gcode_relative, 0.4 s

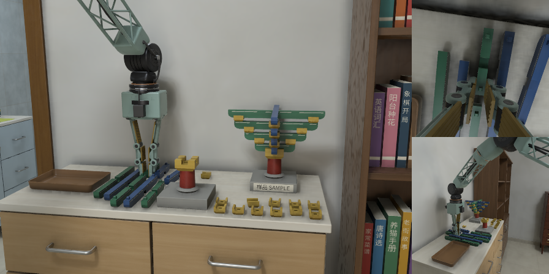R 945 -249 33, 1 0 -100, 1 -100 0, 15. Camera -260 -678 378, 96 19 -19, 20 -98 -1

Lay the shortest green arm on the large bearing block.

G91 G1 X-0.3 Y-0.1 Z18.3 A0.0 B0.0 C-1.3 S0.0
